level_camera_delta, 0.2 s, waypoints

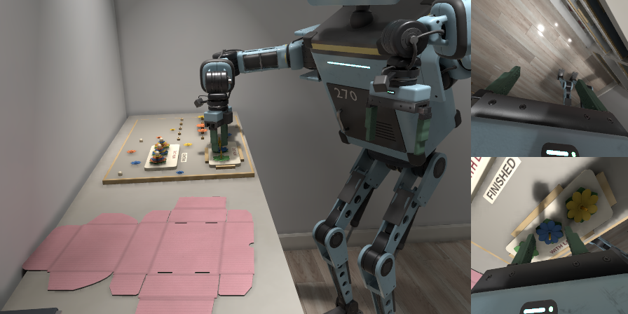R -63 437 1373, 1 100 0, 42 0 91, 59. L 324 277 866, 0 100 0, -55 0 83, 110. Base. Camera 491, -1 33 94, 100 2 0

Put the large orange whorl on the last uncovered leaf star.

R496477516500499500505 L500500500 B500500500
